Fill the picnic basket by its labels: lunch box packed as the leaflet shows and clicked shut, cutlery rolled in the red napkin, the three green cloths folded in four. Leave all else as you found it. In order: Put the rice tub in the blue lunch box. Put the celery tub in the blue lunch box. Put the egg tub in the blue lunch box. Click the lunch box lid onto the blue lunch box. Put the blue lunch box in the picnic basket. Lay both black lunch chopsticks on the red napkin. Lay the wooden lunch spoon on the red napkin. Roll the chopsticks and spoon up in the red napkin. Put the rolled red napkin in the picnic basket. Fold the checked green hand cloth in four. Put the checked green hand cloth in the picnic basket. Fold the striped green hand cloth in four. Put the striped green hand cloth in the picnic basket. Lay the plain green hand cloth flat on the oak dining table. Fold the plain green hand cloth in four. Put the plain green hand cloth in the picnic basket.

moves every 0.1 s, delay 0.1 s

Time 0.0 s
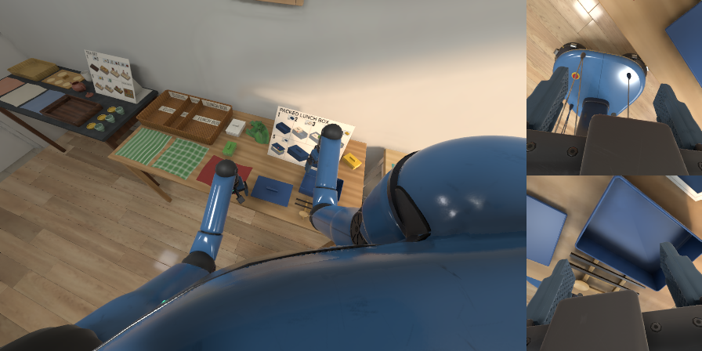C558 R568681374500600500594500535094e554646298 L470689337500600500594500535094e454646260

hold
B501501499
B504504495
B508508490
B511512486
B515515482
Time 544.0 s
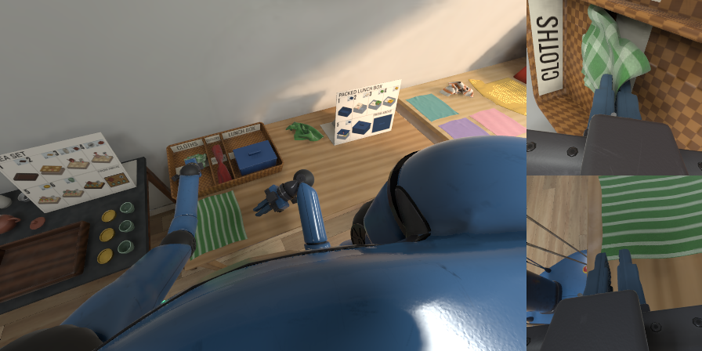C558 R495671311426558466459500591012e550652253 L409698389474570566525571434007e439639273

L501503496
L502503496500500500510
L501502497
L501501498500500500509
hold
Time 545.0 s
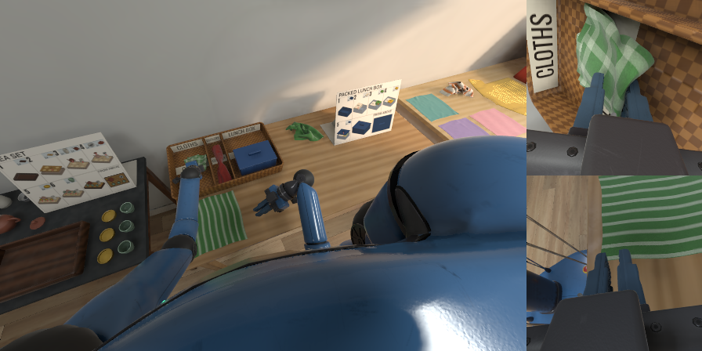C558 R495671311426558466459500591012e550652253 L410699386475571566526571434024e439641270

L504495490497500499500
L505494490498500499500
L504495489498500499500
L504494489497500499500
L503494488497500499500
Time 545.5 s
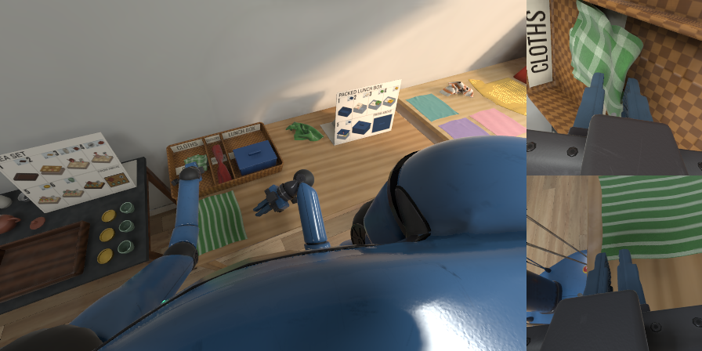C558 R495671311426558466459500591012e550652253 L413697380476574563527567431024e441644266

L502493488497500499503
L501490487496500499500
L500487485496500498505
L498483483495500498500
L497481481493500497504
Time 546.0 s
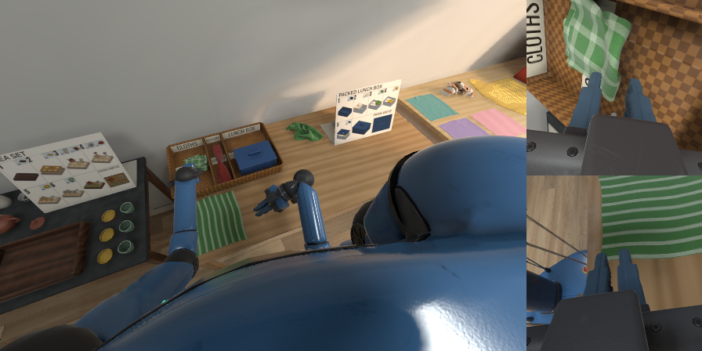C558 R495671311426558466459500591012e550652253 L413691372478579557529561426029e441646261

L497479479492500497500
L496478478492500497503
L497479479492500497500
L497480480492500497500
L497481482493500498500
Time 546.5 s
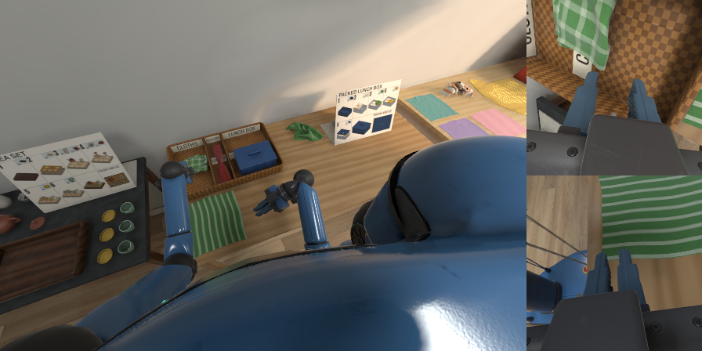C558 R495671311426558466459500591012e550652253 L412678360484588544532547418036e440646259

L497484485495500498500
L498491491
L499497497499500500503
hold
hold
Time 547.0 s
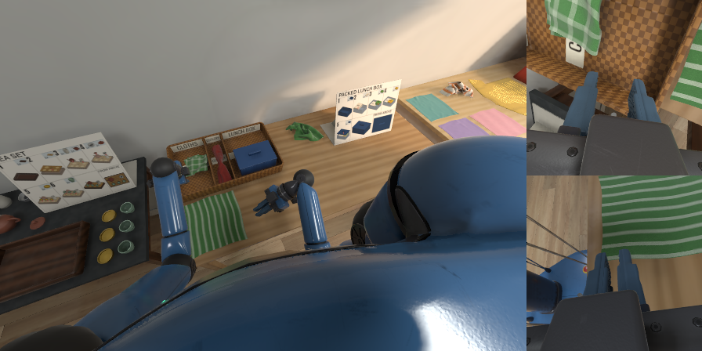C558 R495671311426558466459500591012e550652253 L411674355485590540532543416036e439646258

hold
hold
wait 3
R493505503503501495506 L501503486497500499500
R487510506505501489512 L502506472495500498500
R485511507506501486500 L503508467495500498500
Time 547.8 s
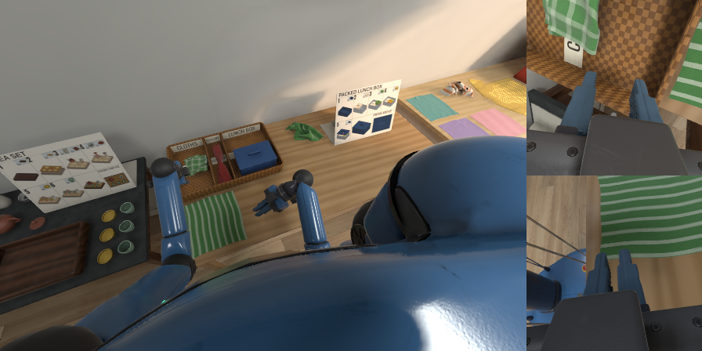C558 R494673312427561468460500592012e550652253 L411674353485591538533541415039e439647257

R485511507506501486518 L503508467495500498503
R485510507506501487500 L503508467494500498500
R485511508506501486506 L503508468494500498500
R486511508506501486500 L503508468494500498500
R486511508506501487506 L503508468494500497503
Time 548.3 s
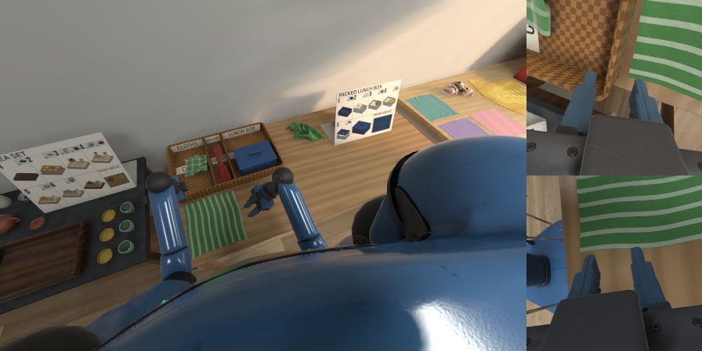C558 R485679316446581477461500592036e551652260 L413679335489595529534531411039e442650246

R487511507506501487500 L503509469494500497500
R488511506505501487500 L502510472494500498500
R489511506505501488500 L503511477495500498500
R490512505504500490500 L503513481495500498500
R492514504504500491500 L503514484494500498500
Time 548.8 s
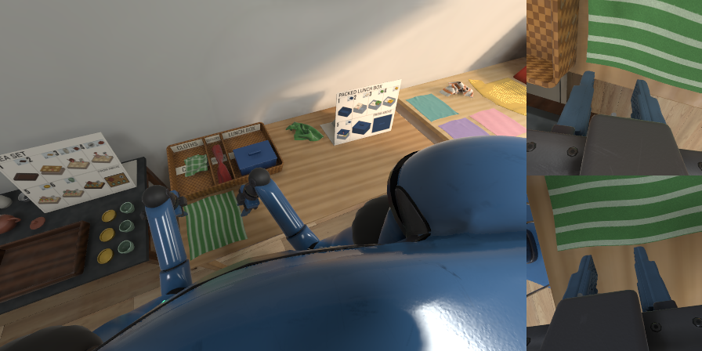C558 R478685320468594487463500593042e546652268 L414684319493598519535520408042e444652236

R493514504504501491500 L503515486494500498500
R493514504504501491500 L503515488495500498500
R493514504504500491500 L503515487495500498500
R493514504503500491500 L503515487495500499500
R493513504503501491500 L503515487495500499500
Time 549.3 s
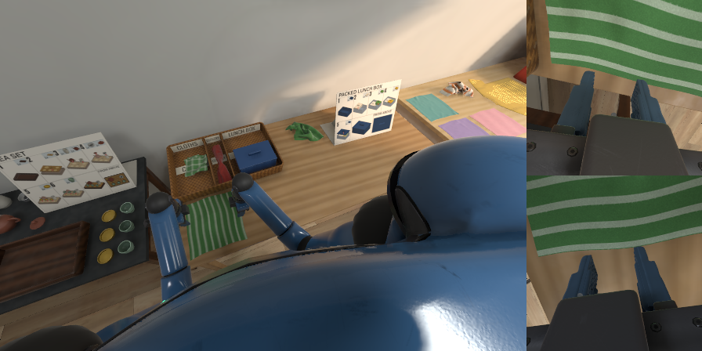C558 R474694322485599494463500593042e540652273 L416693311497600508536509407042e445652233

R494513503504501491500 L503515488495500498500
R495512502504500492500 L503514490495500498500
R496511502502500495500 L502512493
R498511502 L501511496
R499511500 L501511498
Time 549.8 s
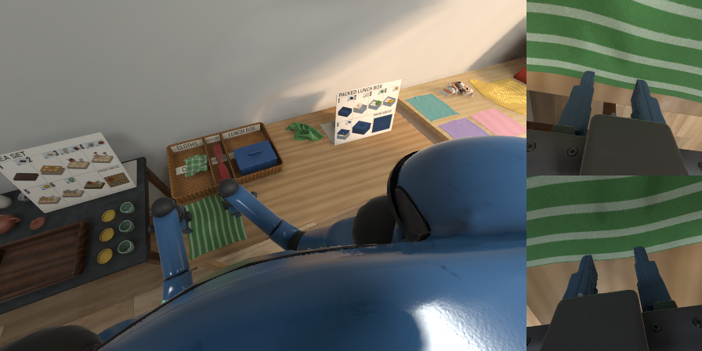C558 R471701324500600500464500593042e534651276 L418701305500600500536500407042e446652231

R500511499 L501511500
R500511500 L500511500
R500511500 L500511500
R500510500 L500511500
R500509500 L500509500
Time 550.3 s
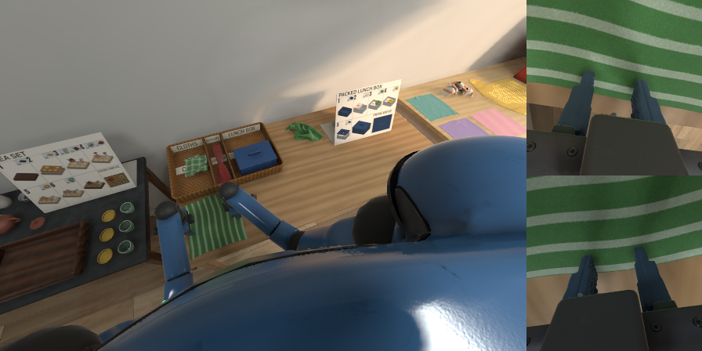C558 R470708324500600500464500593042e534651276 L418708305500600500536500407042e446652230

R500505500
hold
hold
R500504500500500500490 L500504499500500499490
R500504500500500500490 L500504499500500499490
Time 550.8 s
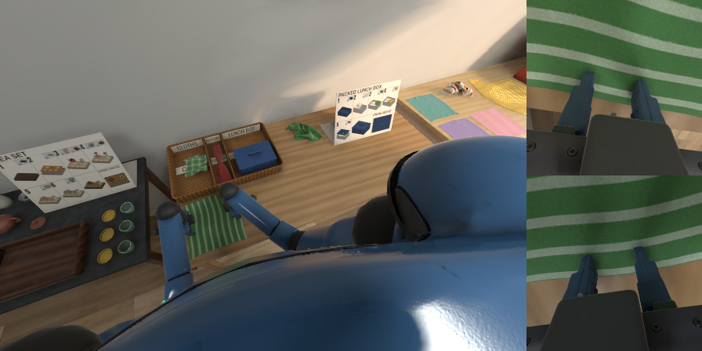C558 R470709325500600500464500593042e533651276 L417709305500600500536500407042e446653230

R500504500500500500490 L500504500500500500490
L500504500500500500497
hold
R500504500500500500504
R500504500500500500496 L500504500500500500497
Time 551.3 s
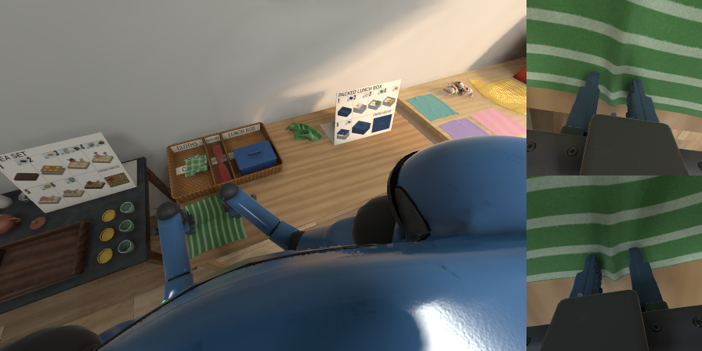C558 R470709325500600500464500593036e533651277 L417709305500600500536500407033e446653231

R500504500500500500490
R500504500500500500490
hold
R501504500500500500503
hold
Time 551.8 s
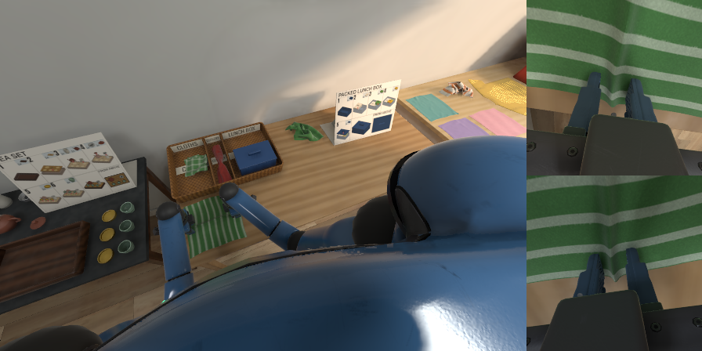C558 R470709325500600500464500593027e533651277 L417709305499600500536501407030e446653231

R501504500500500500492 L500504500500500499491
L500504500500500499490
L500504499500500500503
hold
R500504500
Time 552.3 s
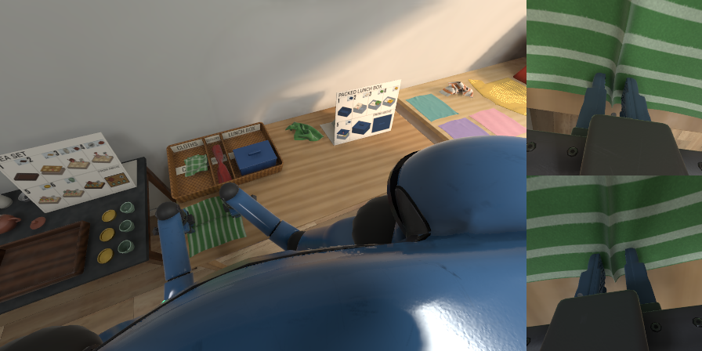C558 R470709325500600500464500593022e533651276 L417709305500600501536501407020e446653230

hold
hold
hold
R500504500500500500494 L500504500500499499490
L500504500500499499490
L500504499499500500490
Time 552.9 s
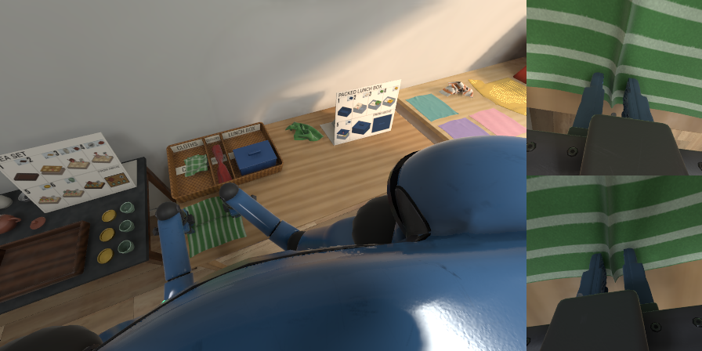C558 R470709324500600500464500593021e533651276 L417709305500600501536501407024e446653231

hold
L500504500500500500494
L500504500500500499504
R500504500500500500494 L500504499500500499494
L500504499500500500491
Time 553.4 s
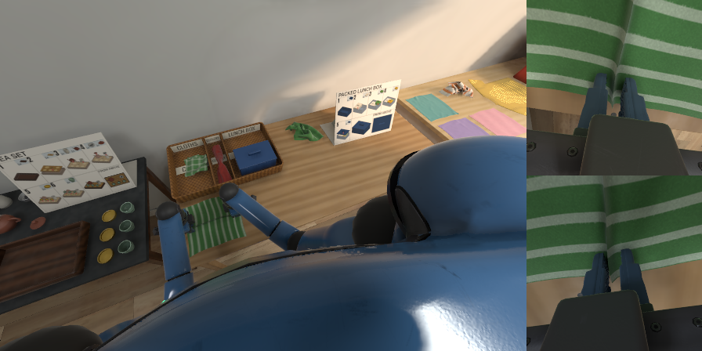C558 R470709324500600500464500593012e533651276 L417709305500600500536500407018e446652231

L500504499499500500491
L500504499499500499494
L500504500500500499503
hold
R501504500500500500496 L500504499500500500494
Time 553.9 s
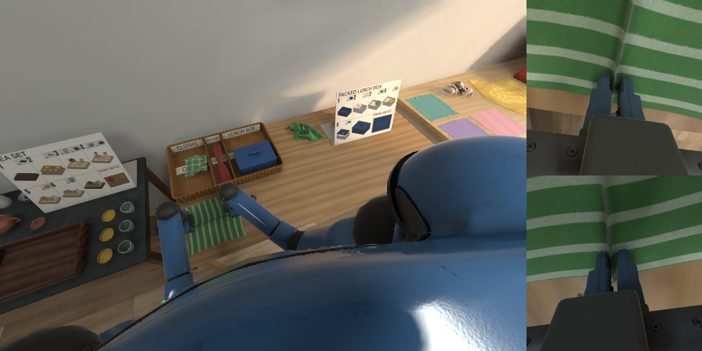C558 R470709324500600500464500593011e533651276 L417709305500600501536500407012e446653231

L500504499500500500494
R500504500499500500496 L500504499499500500494
hold
R501504501500500500500 L500504500500500499504
R501504500500500500503
